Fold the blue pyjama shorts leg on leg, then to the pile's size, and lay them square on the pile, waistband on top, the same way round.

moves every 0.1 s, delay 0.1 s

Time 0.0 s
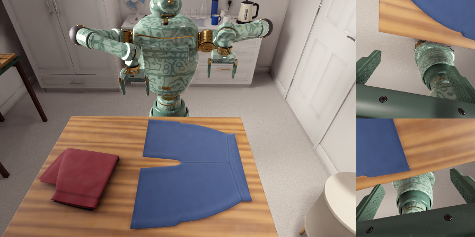C541 R447661487500600500400500505110e382598520 L554644503500600500400500504110e608598550

hold
R497495497499501500500 L496497497499501500500
R492488491497502500500 L491494491497502501500e496500491
R487482486495503501500 L486490486495503501500e493498487
R484478482495503501500 L483488482494504501500
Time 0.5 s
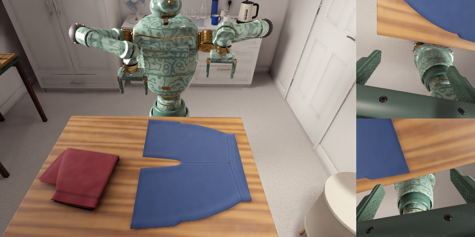C541 R444657484500600496400500508110e381596522 L551642500500600496400500507110e607598546

R482474480494504501500 L480486480493504501500
R480472479493504501500 L478486478492504501500
R479471477493504501500 L477485477492505502500
R480471477493505501500 L478485477492505502500
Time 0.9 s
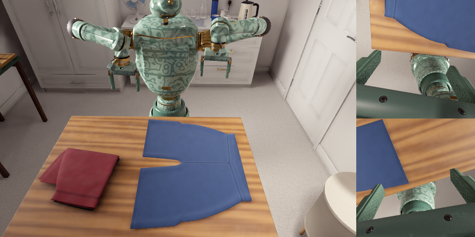C541 R437647476498599488401500512110e379592525 L543636491498599486401500512110e602594541

R481472478493505501500 L479485478492504502500
R481473480493504502500 L480486479492504502500
R483476482494503502500 L482487482493504501500
R486480484495503501500 L485489485494503501500
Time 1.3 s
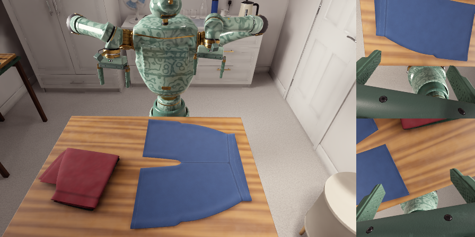C541 R427634465495597478402500520110e379587529 L533629480495597475402500520110e595590534

R491487490497502500500 L490493490496502501500
R497494496498501500500 L496497496
R500498500
hold
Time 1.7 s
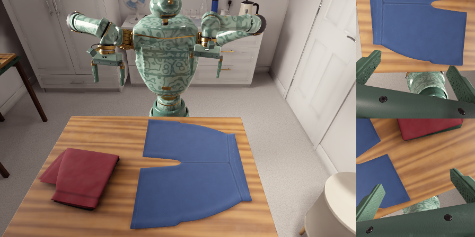C541 R425630462495597475402500522110e379586529 L531628478494596472402500521110e593589532

hold
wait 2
B501501501
B503502502
B506502504
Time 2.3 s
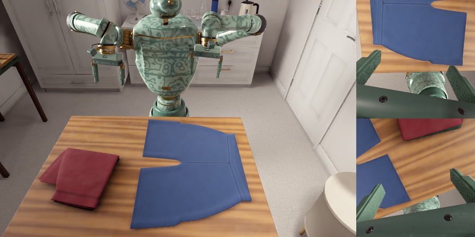C541 R425630462495597475402500521110e379586528 L531628478494596471402500521110e593589532

B508503505
B510505506
B513506508
B515507510
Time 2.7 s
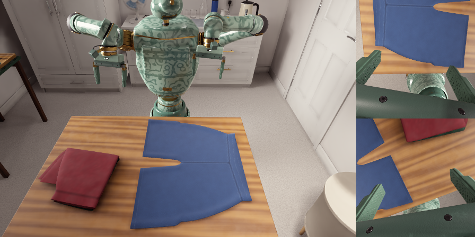C541 R429630457495597475402500520110e383586522 L534628475494596471402500520110e596589530

B516507511
B517508511
B519509512
B521510513
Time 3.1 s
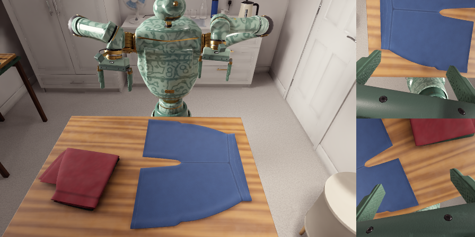C541 R437630448496597474401500517110e389586511 L542628469495596471401500516110e602589526

B522510514
B523511515
B524511516
B525512516
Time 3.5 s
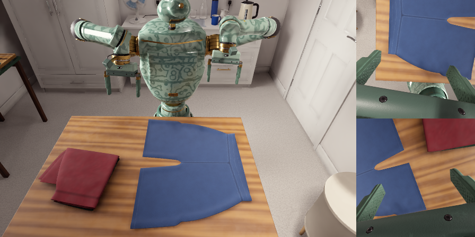C541 R448630436497597474401500512110e397586497 L552628462497596471401500512110e610589522

B525512516
B525512516
B525512516
B525512516
